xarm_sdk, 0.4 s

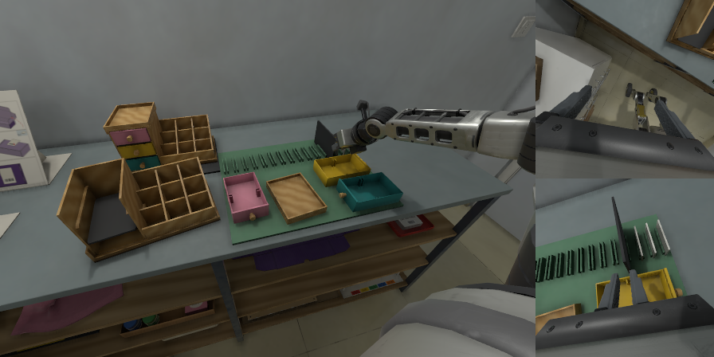R 537 -557 939, 65 -15 -74, -25 -97 -2, 19. L 401 340 1158, 0 0 -100, 0 -100 0, 110. Base. Head -30 41. Camera 113 -42 1343, 65 -37 -66, -49 -87 0
right.set_servo_cartesian([536.9, -557.4, 939.5, -178.5, -41.9, -15.6])
right.set_gripper_position(143)
left.set_servo_cartesian([400.9, 339.7, 1158.4, -180.0, 0.0, 0.1])
left.set_gripper_position(850)
base.move(0.0, 0.0, 0.0)
head.move(-29.6, 41.1)

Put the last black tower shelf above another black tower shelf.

right.set_servo_cartesian([538.6, -563.7, 938.1, -180.0, -41.7, -15.0])
left.set_servo_cartesian([400.7, 339.7, 1158.5, -180.0, 0.0, 0.1])
base.move(0.1, 0.0, 0.0)
